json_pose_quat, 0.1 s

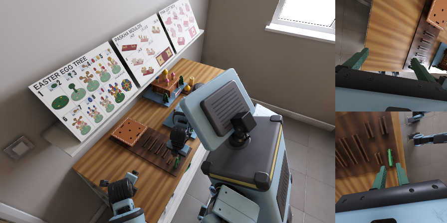R 365 69 968, 0 0 -100, -100 0 0, 26. L 463 343 1039, 26 -31 -91, 5 -94 33, 110. Base. Camera 154 500 1858, 36 -57 -74, -86 -51 -1
{"right": {"position": [0.365, 0.069, 0.968], "rotation": [0.002, -0.707, 0.707, 0.000], "gripper": 0.026}, "left": {"position": [0.463, 0.343, 1.039], "rotation": [0.165, 0.977, 0.047, 0.125], "gripper": 0.110}, "base": [0.000, 0.000, 0.000]}

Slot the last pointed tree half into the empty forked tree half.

{"right": {"position": [0.365, 0.069, 0.965], "rotation": [0.005, -0.707, 0.707, 0.001]}}
